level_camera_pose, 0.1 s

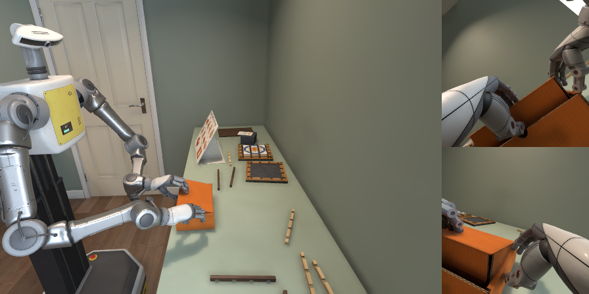R -132 668 826, 29 81 51, 91 -39 9, 49, tips 13 19 134, 25 84 136, 6 83 135, -12 84 131. L -196 639 956, 72 69 3, -69 72 -3, 37, tips 14 -26 134, 25 -78 135, 7 -79 135, -12 -77 132. Base. Camera 1524, -1 39 92, 100 2 0
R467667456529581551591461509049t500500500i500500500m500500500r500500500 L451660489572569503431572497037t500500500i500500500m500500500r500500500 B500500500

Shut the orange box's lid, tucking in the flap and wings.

R467669456528582550592462510046i498494500m500499500 L451660489569572503428569497022t500495499i500503500m500501500r500502499
